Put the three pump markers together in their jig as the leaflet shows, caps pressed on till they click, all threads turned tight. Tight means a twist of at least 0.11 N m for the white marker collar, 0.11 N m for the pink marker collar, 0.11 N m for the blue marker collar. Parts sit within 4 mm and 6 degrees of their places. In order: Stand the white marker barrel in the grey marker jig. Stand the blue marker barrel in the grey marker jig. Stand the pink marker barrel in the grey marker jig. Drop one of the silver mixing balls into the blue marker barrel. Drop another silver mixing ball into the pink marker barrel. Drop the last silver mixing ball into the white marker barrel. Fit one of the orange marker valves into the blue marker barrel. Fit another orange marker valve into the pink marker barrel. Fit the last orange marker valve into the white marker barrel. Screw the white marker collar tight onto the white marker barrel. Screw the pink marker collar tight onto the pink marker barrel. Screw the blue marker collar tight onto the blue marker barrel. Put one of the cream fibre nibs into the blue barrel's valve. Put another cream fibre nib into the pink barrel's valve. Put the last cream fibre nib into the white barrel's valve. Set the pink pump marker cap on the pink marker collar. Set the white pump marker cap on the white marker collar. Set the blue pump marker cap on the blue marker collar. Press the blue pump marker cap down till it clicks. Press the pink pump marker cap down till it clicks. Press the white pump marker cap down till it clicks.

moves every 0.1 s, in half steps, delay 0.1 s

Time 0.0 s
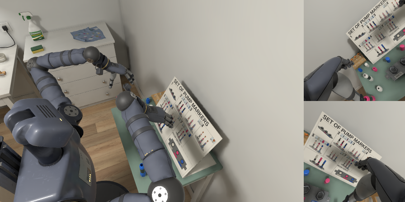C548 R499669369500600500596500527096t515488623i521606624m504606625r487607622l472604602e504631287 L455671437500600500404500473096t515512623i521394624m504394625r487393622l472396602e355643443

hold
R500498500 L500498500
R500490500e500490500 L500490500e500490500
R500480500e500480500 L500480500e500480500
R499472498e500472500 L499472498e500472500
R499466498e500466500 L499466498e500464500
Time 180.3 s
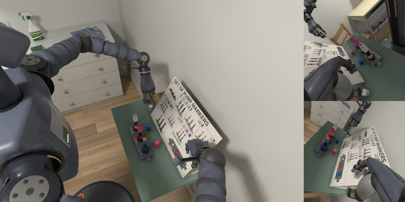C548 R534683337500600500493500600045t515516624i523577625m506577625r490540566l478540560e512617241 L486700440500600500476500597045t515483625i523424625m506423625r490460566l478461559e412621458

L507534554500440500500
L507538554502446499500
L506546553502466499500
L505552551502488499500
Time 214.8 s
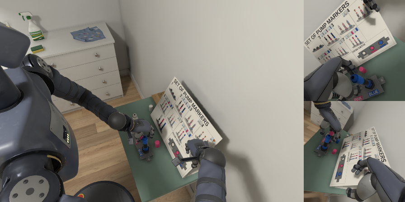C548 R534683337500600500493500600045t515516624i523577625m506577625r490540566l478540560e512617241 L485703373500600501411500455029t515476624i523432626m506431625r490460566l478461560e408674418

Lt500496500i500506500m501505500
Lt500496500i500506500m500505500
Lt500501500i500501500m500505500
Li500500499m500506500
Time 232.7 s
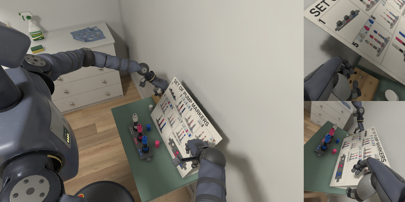C548 R534683337500600500493500600045t515516624i523577625m506577625r490540566l478540560e512617241 L513717456508600498403508523010t517471607i518435608m506456574r490460566l478461560e413637452

L527528495502508499500
L513514497
L504504499500502500500
hold
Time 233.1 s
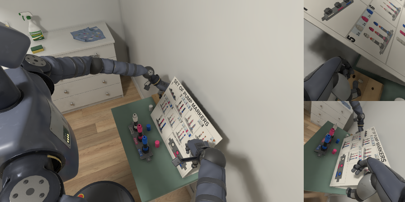C548 R534683337500600500493500600045t515516624i523577625m506577625r490540566l478540560e512617241 L518722455508600498404508528010t517471607i518435608m506456574r490460566l478461560e423644444

hold
L499514498
L499528498
L499532498
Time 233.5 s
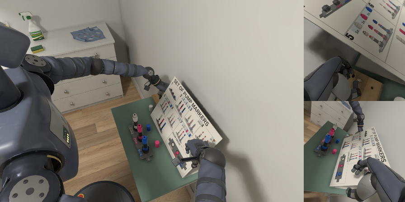C548 R534683337500600500493500600045t515516624i523577625m506577625r490540566l478540560e512617241 L518725455508600498404508528010t517471607i518435608m506456574r490460566l478461560e424644444

L500528500
L500520500
L500510500
hold
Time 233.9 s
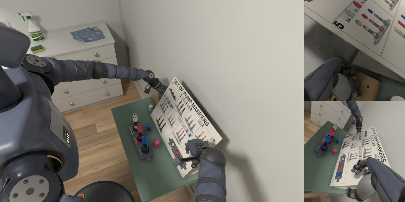C548 R534683337500600500493500600045t515516624i523577625m506577625r490540566l478540560e512617241 L518730455508600498404508528010t517471607i518435608m506456574r490460566l478461560e427648440

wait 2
Lt500495499i500505500
L500498500
Lt500496500i500505500
L500500500i500505500
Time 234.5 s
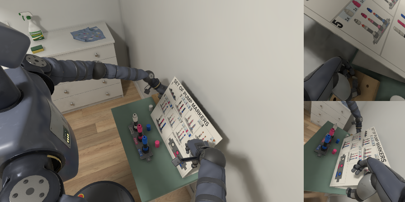C548 R534683337500600500493500600045t515516624i523577625m506577625r490540566l478540560e512617241 L518730455508600498404508528005t517467606i518438608m506456574r490460566l478461560e427648440

Lt500499500i500505500
Lt500498500i500505500
Lt500497500i500505500
Lt500501500i500501500
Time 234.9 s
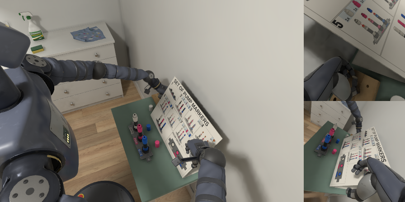C548 R534683337500600500493500600045t515516624i523577625m506577625r490540566l478540560e512617241 L518730455508600498404508528000t517465606i518444608m506457574r490460566l478461560e427648439

Lt501499498i501502498m500500499r500500499l501500499
Lt501496497i501505496m500500497r500500497l501500497
Lt501493496i501506496
L500496500m500500497r500500497l501500497
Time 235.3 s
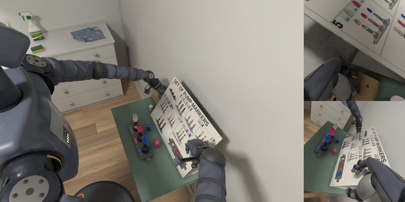C548 R534683337500600500493500600045t515516624i523577625m506577625r490540566l478540560e512617241 L518730455508600498404508528000t518465606i519445607m506456573r490460565l479461559e427648439

L500478500i501506498m500500497r500500497l501500497
L496458501500498500500m500500497r500500497
L475444498500490500500m500500497r500500497l500500498e443454554
L451438495500484500500t501493497i501506497m500500497r500500497l500500498
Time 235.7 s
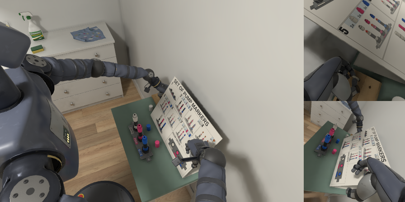C548 R534683337500600500493500600045t515516624i523577625m506577625r490540566l478540560e512617241 L518725455508600498404508528000t518465606i519446608m506456569r490460561l480461555e424646443

L433440489500478500500
L429444482498474501500m500500497r499499498l500499498e411442544
L428446472497488500500e415456530
L433450462497522500500
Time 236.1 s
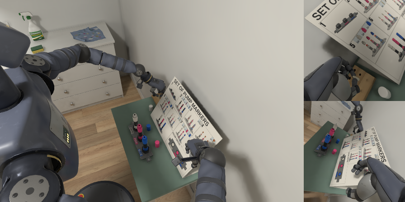C548 R534683337500600500493500600045t515516624i523577625m506577625r490540566l478540560e512617241 L505713454508600500401508512000t518465606i519446608m506456566r490460558l479460553e406632455

L438454453498550501500m500499498r500499499l500499499
L446458441498564501500
L454462428498562501500
L462466416497550500500r500499499l500499499
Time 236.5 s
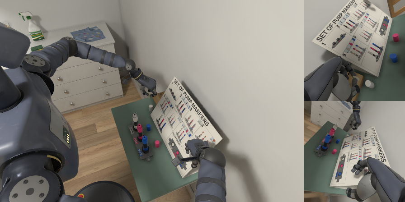C548 R534683337500600500493500600045t515516624i523577625m506577625r490540566l478540560e512617241 L491702444507600498409508540000t518465606i519446608m506455563r490459557l478459551e393626459

L472470408497530500500
L478476400
L485478397498498501500
L490480396500492500500
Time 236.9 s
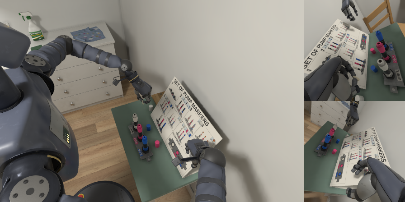C548 R534683337500600500493500600045t515516624i523577625m506577625r490540566l478540560e512617241 L483696424507600496421508561000t518465606i519446608m506455563r490458556l478458551e390624459

L494486395
L500488395498498501500e536518496
L507490394
L514492396
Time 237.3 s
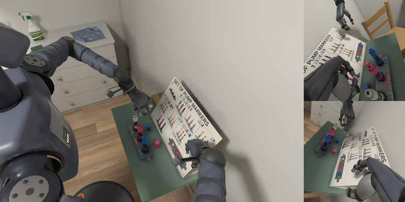C548 R534683337500600500493500600045t515516624i523577625m506577625r490540566l478540560e512617241 L482693401507600496419508558000t518465606i519446608m506455563r490458556l478458551e394626459

L518498401500502500500
L518502411
L514510430499502498500
L509518455
